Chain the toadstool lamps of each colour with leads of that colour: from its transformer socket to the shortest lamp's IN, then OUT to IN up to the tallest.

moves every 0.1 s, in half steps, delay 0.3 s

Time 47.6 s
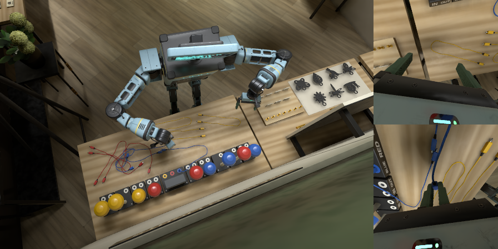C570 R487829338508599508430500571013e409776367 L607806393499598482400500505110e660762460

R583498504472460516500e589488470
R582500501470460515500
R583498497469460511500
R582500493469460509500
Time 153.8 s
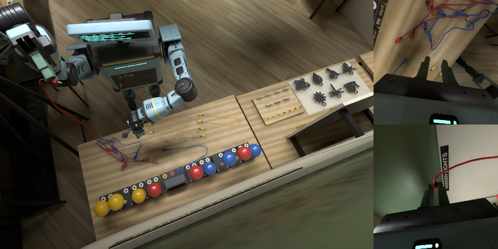C570 R424614316561507421492600503013e380686369 L434809345488599491435499576030e507729379

R496540516e517548481 L500544498e514608485
R494536515e513542489 L500538502e509594488
R498532510e510536494 L500534500e507584489
R500526508498498500500e508530500 L500528498498500500500e504574491
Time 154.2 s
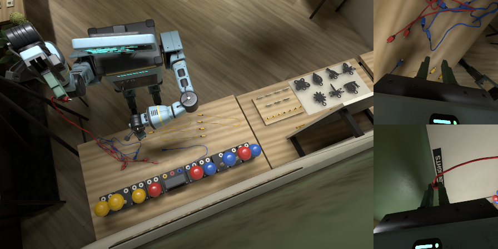C570 R425627311560509421492600505013e384698362 L434821345488599493435497576030e513755375

R498526510e508530502 L500528498e502580492
R497520512498500500500e506524510 L500522498498500500500e498580493
R497502514e505508514 L500506498496500499500e494560499
R498496510e504500507 Le496528501
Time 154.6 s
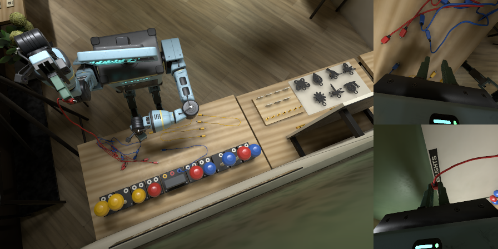C570 R424634313561508421492600504013e387706360 L434829345488599492435498576030e515774372

R499496506498500500500e502500499
hold
hold
hold
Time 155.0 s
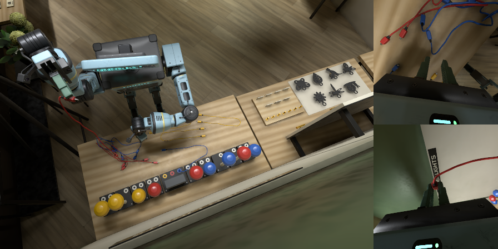C570 R424635316561507421492600503013e388708362 L434831345488599490436500576030e514787372

hold
hold
hold
R500502498
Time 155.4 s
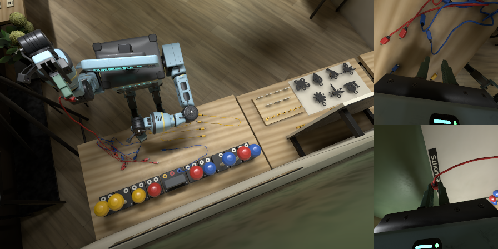C570 R424636316561507421492600503013e388709362 L434831344488599490436500576030e514787372

hold
hold
hold
hold
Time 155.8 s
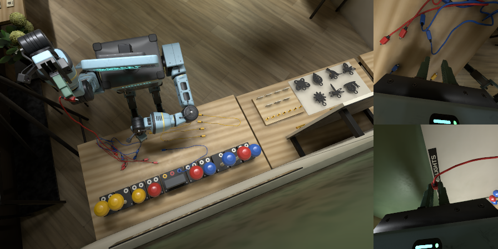C570 R424636316561507421492600503013e388709362 L434831345488599490436499576030e514787372

hold
hold
hold
hold
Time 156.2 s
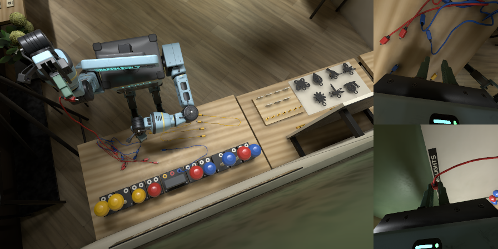C570 R424636316561507421492600503013e388709362 L434831345488599490436499576030e514787372

hold
hold
hold
R490518491502500511500 L510486502500494500486
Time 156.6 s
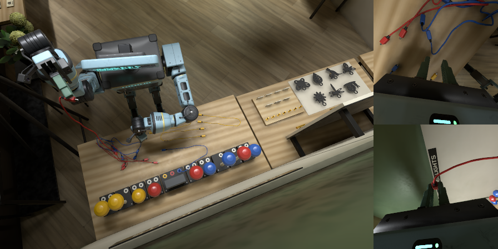C570 R424636316561507421492600503013e388709362 L434831345488599490436499576030e514787372

R478540480503498521500 L523468506500488500500
R465562467503498532500 L545444509500482500500
R455578458504498542500 L569428514500476500500
R453584456503500546500 L590428520500472500500
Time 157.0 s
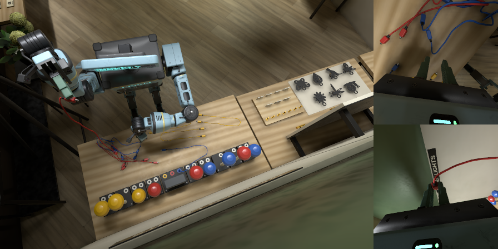C570 R423637315560509421489599503013e387709361 L435830345488599490434499575026e515787372

R453584458503502546500 L607438524500470500500
R455582458501504546500 L617454526500470500500
R451582457500506543500 L623466528500470500500
R451584455500506535500e448552461 L624478530500470500500e598486579
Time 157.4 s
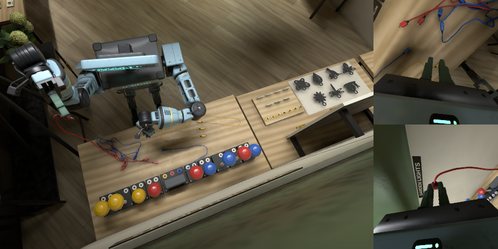C570 R414653307556528422461592505013e382715354 L449816348490599488422500563016e527781376

R453582456500506525500e433560461 L625486528500470500500e591486590
R451584457501502513500e431570463 L627488528500470500500e583490598
R452584460e423576469 L627492528500470500500e575492607
R453600456500500500500e405590475 L625496528500472500500e564492610
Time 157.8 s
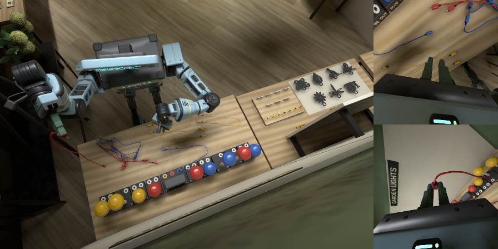C570 R403672297542543420435576506013e374725346 L476808354493599485410500543016e548777390

R456614459500500500500e390598488 L619498529500472498500e552490607
R470636470501496502500e393608501 L601500524500474498500e538488591
R488646483503492503500e420616506 L580500517500478498500
R511638498505490505500e453608507 L555500511500486500500
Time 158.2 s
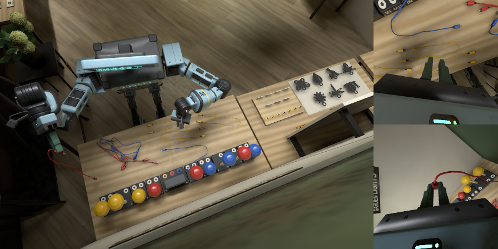C570 R392691287538545419431572507013e356742339 L504806360495598483402499522016e565775414

R530628511504488509500 L533500508500492500500
R541622518505484512500 L516500504
R547618519506482510500 L504500501
R547616519505482512500
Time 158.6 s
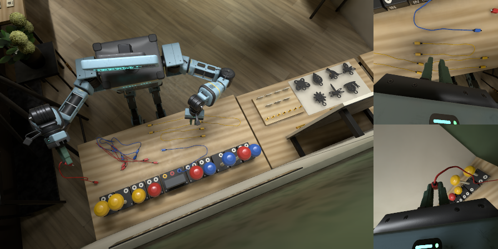C570 R389722284541547422429570505013e338766340 L521806364499598483400500506016e571773430

R548616522503482511500
R550616522503482511500
R550616522503480513500
R548614522503480513500
